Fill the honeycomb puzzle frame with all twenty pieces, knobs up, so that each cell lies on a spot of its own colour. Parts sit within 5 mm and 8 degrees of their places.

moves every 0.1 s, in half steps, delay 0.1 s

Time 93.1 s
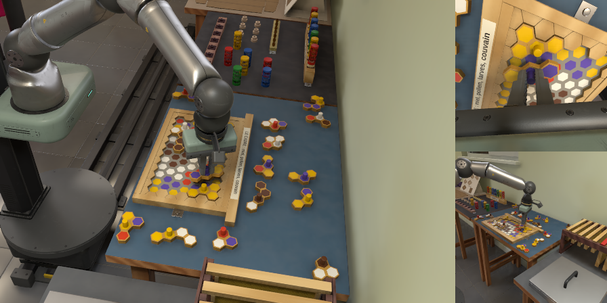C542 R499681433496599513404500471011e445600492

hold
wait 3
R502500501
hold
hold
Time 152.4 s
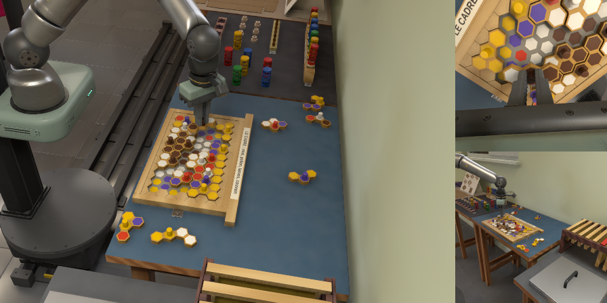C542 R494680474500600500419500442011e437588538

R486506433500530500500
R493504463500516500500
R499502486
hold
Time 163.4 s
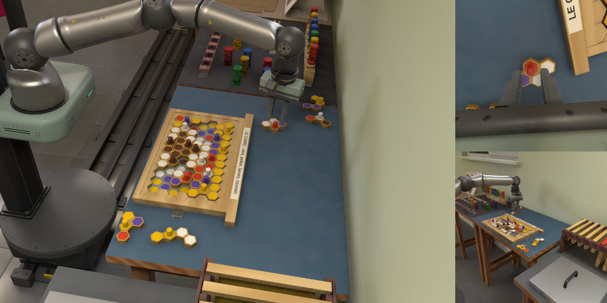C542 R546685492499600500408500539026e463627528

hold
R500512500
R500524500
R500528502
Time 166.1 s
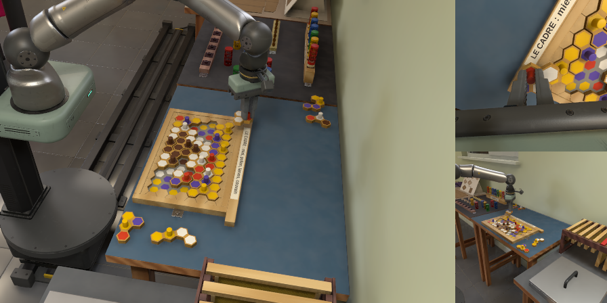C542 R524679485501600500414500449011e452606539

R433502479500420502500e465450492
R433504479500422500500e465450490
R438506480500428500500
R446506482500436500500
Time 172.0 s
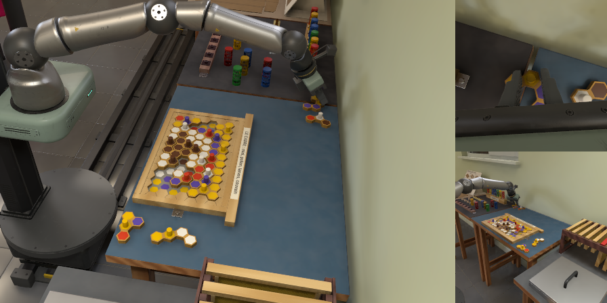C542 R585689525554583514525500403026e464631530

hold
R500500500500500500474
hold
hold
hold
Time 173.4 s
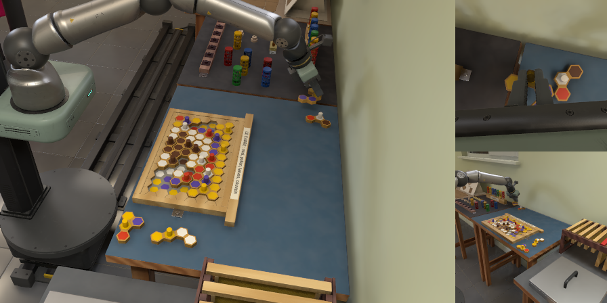C542 R575678515556583506510501400010e457614536

R411498412499540502500
R409500410499542502500e459448528
R409500410498542500500e463458525
R409502410498542500500e468464520
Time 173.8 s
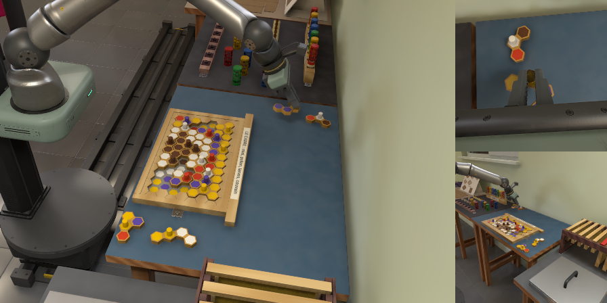C542 R558677498555583490483500402010e449603541

R409500409500542502500e473472515
R407500409500540502500e478478513
R407500409499542502500
R410502412499542502500
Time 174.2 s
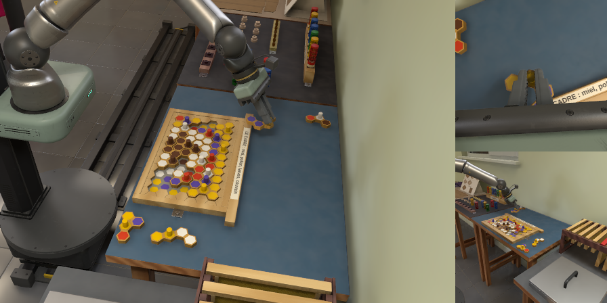C542 R535677475548583472450500414010e442595545

R409502410500542500500
R407500411500540500500
R406500413500540500500e503506503
R406500413498542500500
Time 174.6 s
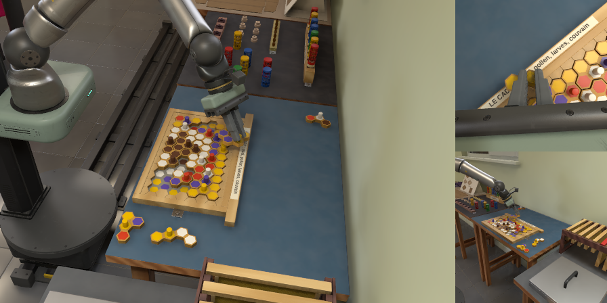C542 R517677458539583460428501430010e440593544

R408500413499542502500
R406502413500540502500
R406506415500540500500
R411506420500538500500
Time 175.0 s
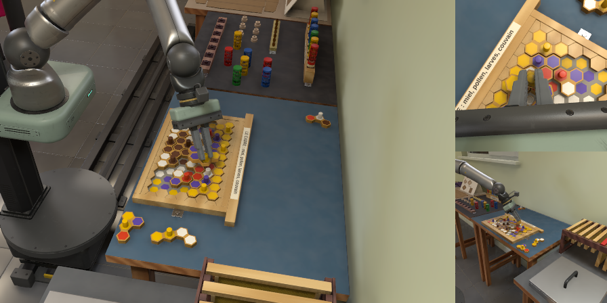C542 R494678436523583449408500460010e443596542

R422508430500534500500e527526477
R445506451500524500500e523524484
R469504472499514502500e514514489
R487502487e507506494
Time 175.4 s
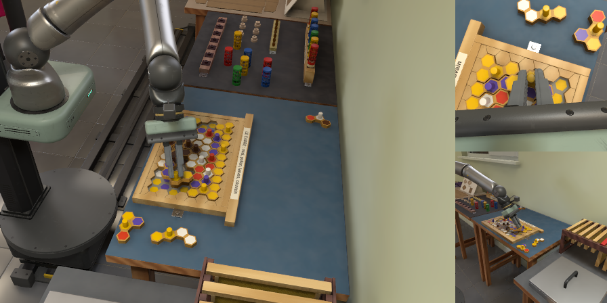C542 R482679425513583446403500477010e447599538

R497502497500502500500e501502498
Re500502500
hold
hold
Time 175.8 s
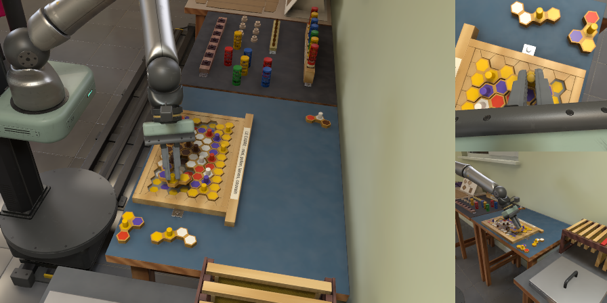C542 R481680424512583446402500479010e448600537

R500508500
R500518500
R500524500
R500524502
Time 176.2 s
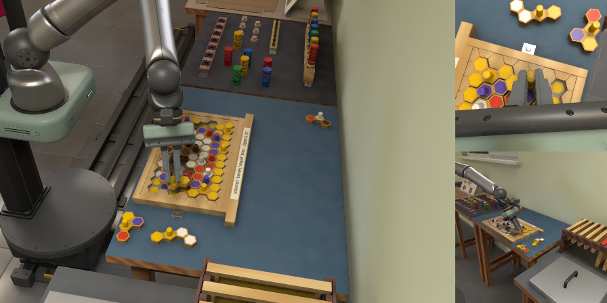C542 R481682424512583446402500479010e448601537

R500520502
R500516500
R500514500
R500512500
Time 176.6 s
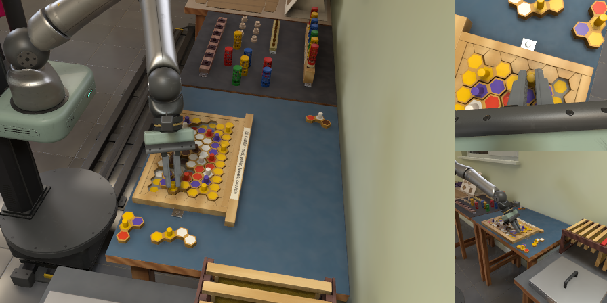C542 R481687424512583446402500479010e450602536

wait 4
R500502500500500500516
hold
hold
hold
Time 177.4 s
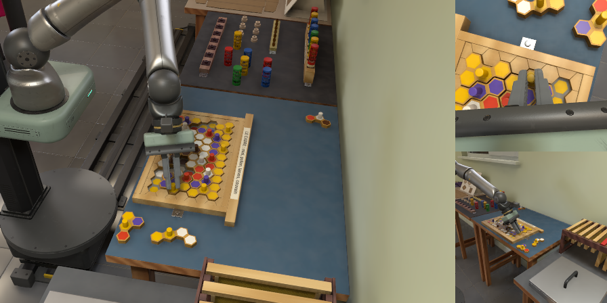C542 R481687424512583445402500479010e450602535

hold
hold
hold
hold
R500480500
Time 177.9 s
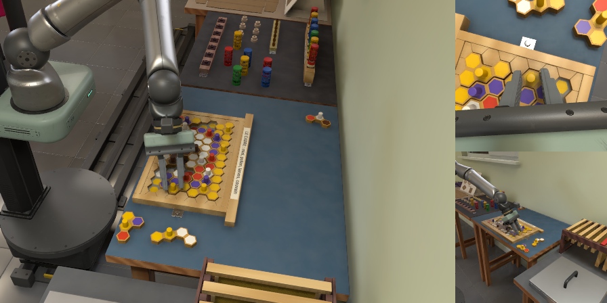C542 R481688424512583446402500479026e450602535

R501462498502500500500
R502460489506502501500
R501468477513504501500e504498472
R501482452527508500500e516504426
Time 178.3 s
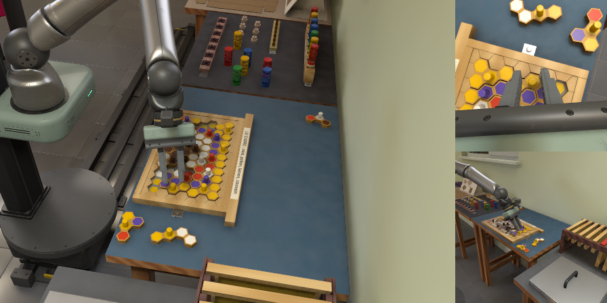C542 R481680422511586450402501480026e449600533

R502496430539512501500
R501508418546516504500
R501514418546516504500
R500518422542516504500
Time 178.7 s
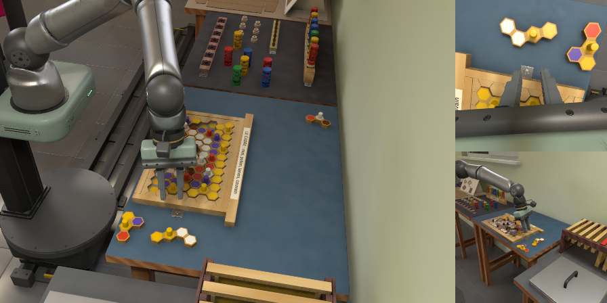C542 R482680408505597475400503490026e453603512

R500520432538514505500
R499518453528510504500
R500514475515506501500
R502506491
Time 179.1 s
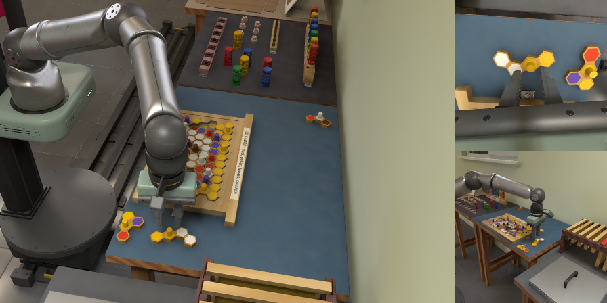C542 R481684395500600500400500501026e450616479

hold
hold
R500514500
R500526500e510518500
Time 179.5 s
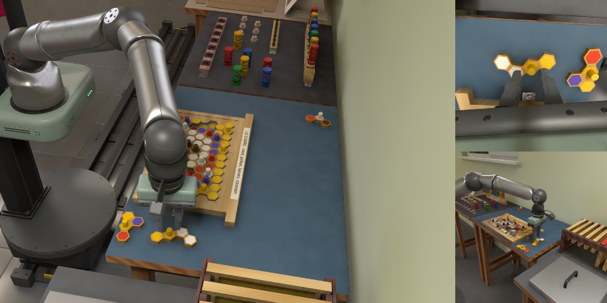C542 R482685394500600500400500501026e450616479

R500528500e508516500
R500524500e506512501
R500516500e503506497
R502510500
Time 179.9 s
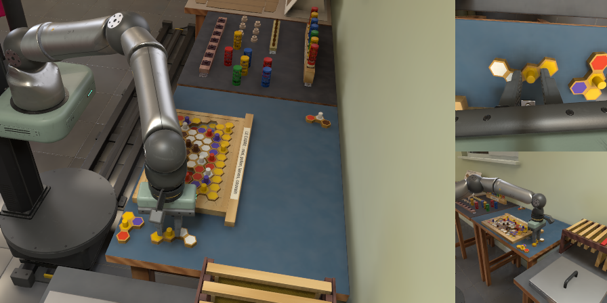C542 R481691394500600500400500501026e452619479

R500502500
hold
hold
R500500500500500500474
hold
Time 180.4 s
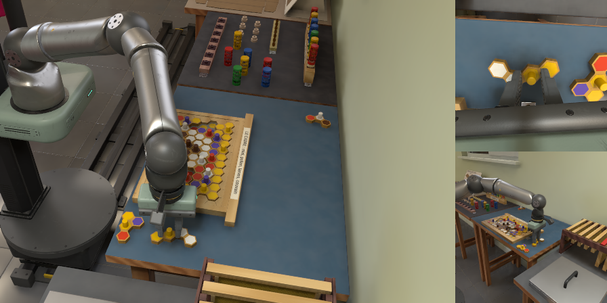C542 R482691394500600500400500501026e452619479

hold
hold
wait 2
R500482500
R500462500500498500500
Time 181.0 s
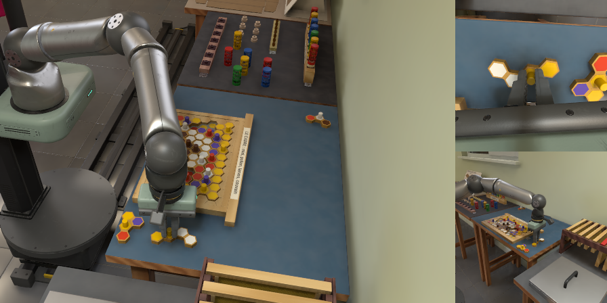C542 R482691394500600500400500501011e452619479

R496452509500492500500
R493456524500480502500
R487464548500460500500
R481478568500442500500e496444569
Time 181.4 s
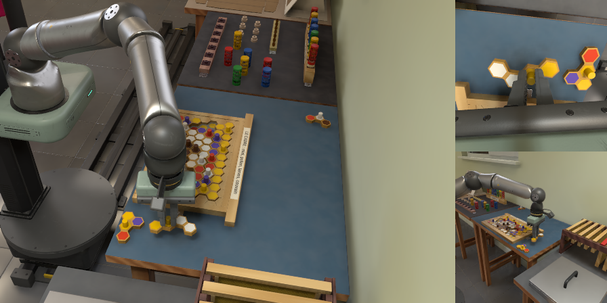C542 R480681398500600500401500489011e450610485

R478490581500432502500e493444576
R477498584500428502500e484442572
R475502584502428500500e474440566
R477504584500430500500
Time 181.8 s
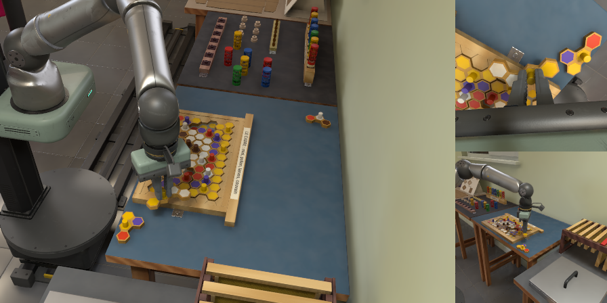C542 R475679416501600500420500441011e446597501

R479506577500434502500
R481506568500442502500
R486506546500460500500
R494504526500478500500
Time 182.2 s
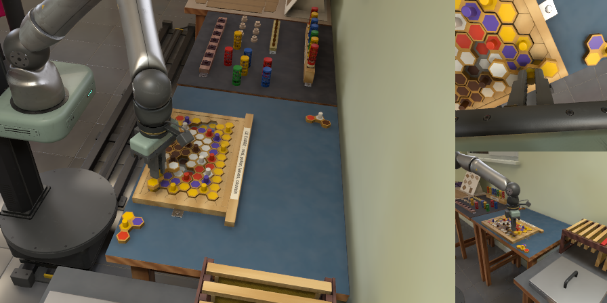C542 R471681430500600500452500412011e440588509

R498502511
hold
R500500498500500500500
hold
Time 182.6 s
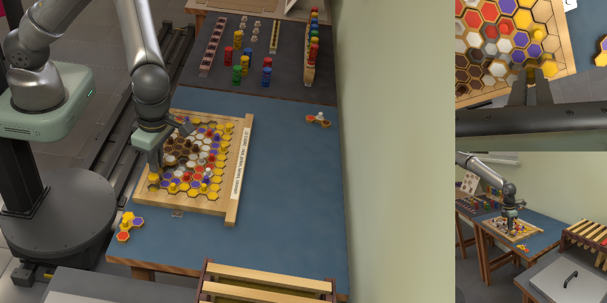C542 R470681434500600500461500408011e438586510

R500502500
R500510500
R500518500
R500522498e512512497
R500524500502500500500e514514497
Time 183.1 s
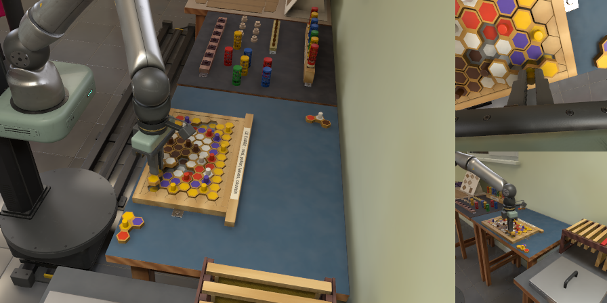C542 R470683434500600500461500408011e439587510

R500520500
R500516500
R500514500
R500512500
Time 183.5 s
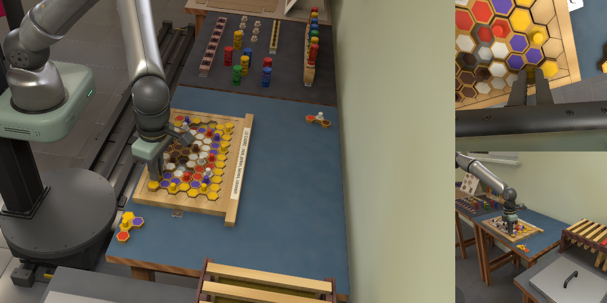C542 R470688434501600501461501408011e441589509

R500506500
hold
hold
R500502500500500500515
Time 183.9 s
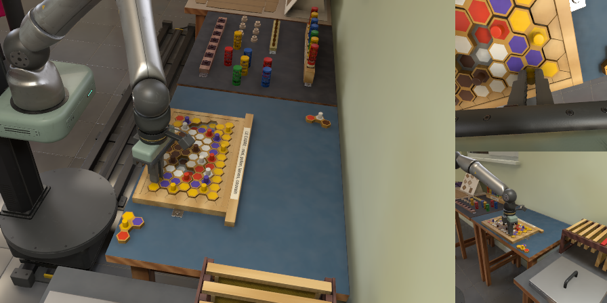C542 R470689434500600500461500408011e441590509

hold
hold
hold
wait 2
R500480500
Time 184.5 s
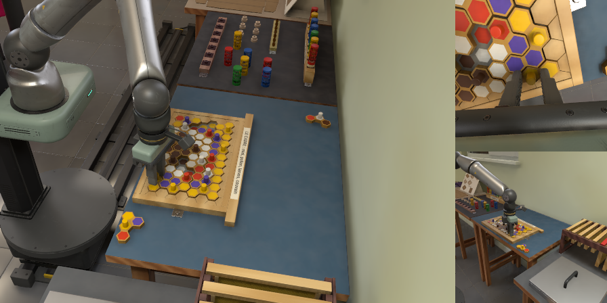C542 R470689434500600500461500408026e441590509

R500462498
R496458491500498500500
R492466475500494500500
R479478445500488500500
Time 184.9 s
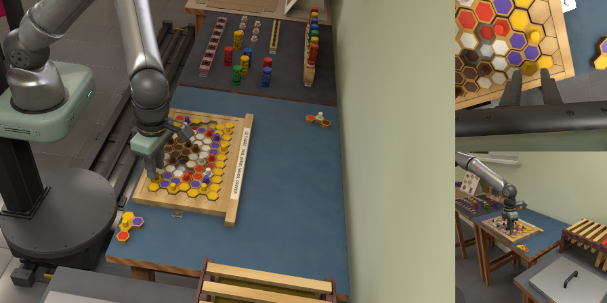C542 R469681431501600500463500407026e438587508

R469492419500482500500e503514442
R466504407500480500500
R466510407500480500500
R465516412500480500500
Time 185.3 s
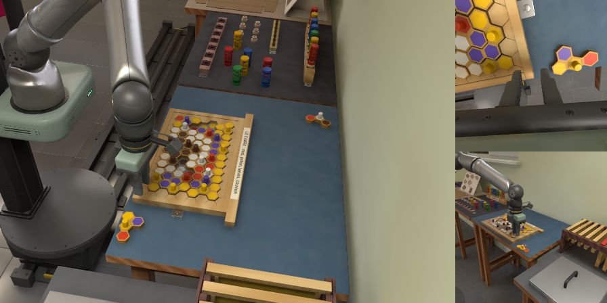C542 R463681414500600500475500403026e439590498

R470518423498482500500
R481514445498488500500
R489512470500494500500e503518477
R495506489
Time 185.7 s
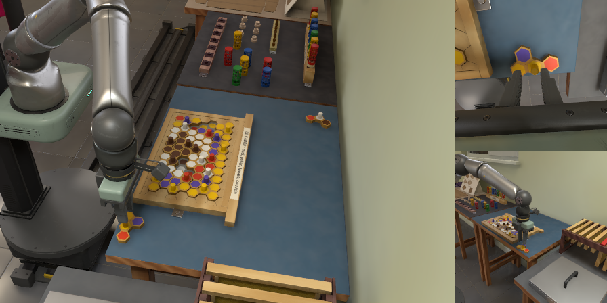C542 R458684400500600500486500401026e438595483

R500502498
hold
hold
hold
R500512502
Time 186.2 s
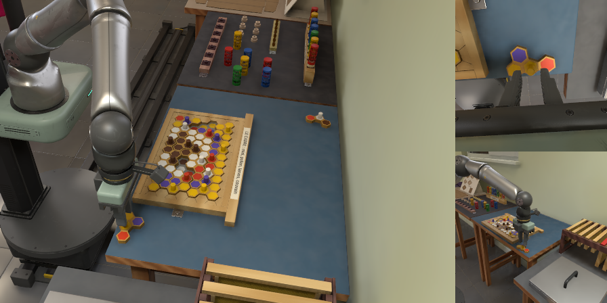C542 R457685399500600500486500401026e438596482

R500526502
R500528500
R500522498
R500516500
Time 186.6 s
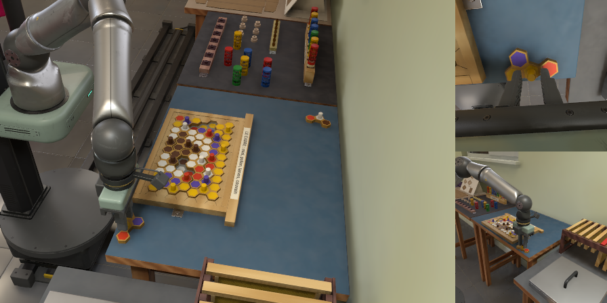C542 R457690399500600500486500401026e439598481

R500510500
hold
hold
R500500500500500500474
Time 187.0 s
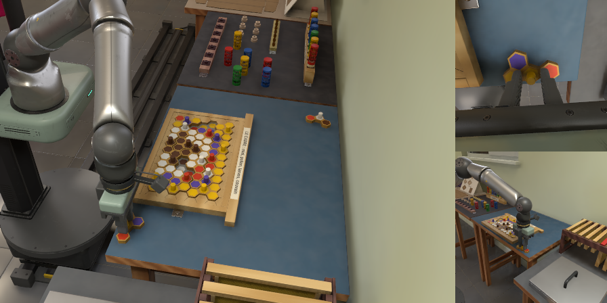C542 R457691399500600500486500401026e440599481

hold
hold
hold
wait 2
R500482500
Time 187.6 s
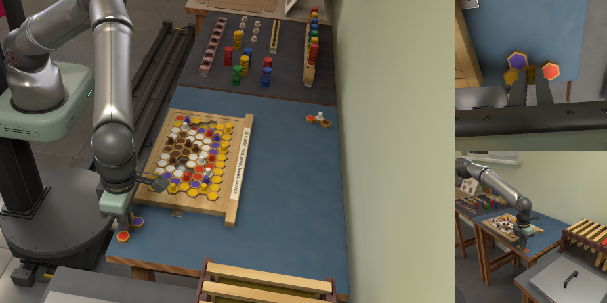C542 R457691399500600500486500401011e440599481

R501462504
R506454515500504500500
R513454530500510500500
R527464561500524500500e508476562
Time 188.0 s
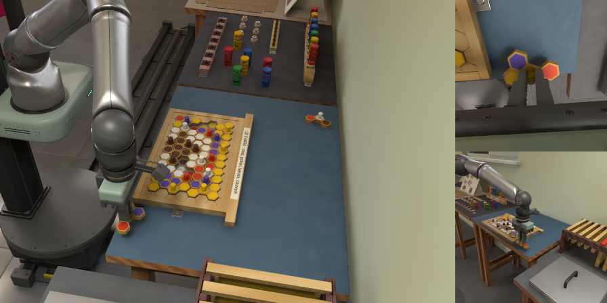C542 R459682402500600500483500402011e438594485

R540476591500536500500
R550490607500540502500
R548498608500540500500
R548500610500540500500e507490589
